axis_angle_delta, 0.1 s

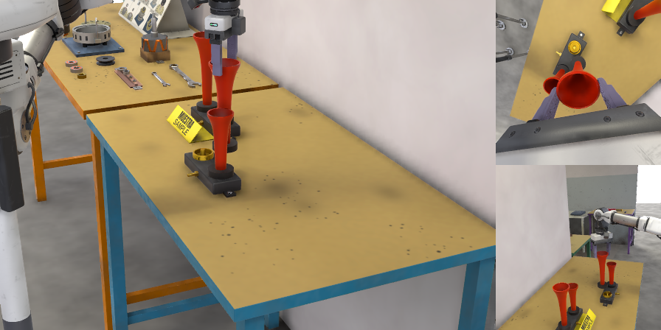R 798 -97 265, 0 -1 -100, 97 23 0, 70. Base. Camera -636 -1184 826, 74 53 -41, 58 -81 1

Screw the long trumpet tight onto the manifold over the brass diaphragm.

position: -0.2 0.6 -0.1; rotation: 0.03 -0.05 -1.00 0.1; gripper: 6.7
base: 0.0 0.0 0.0
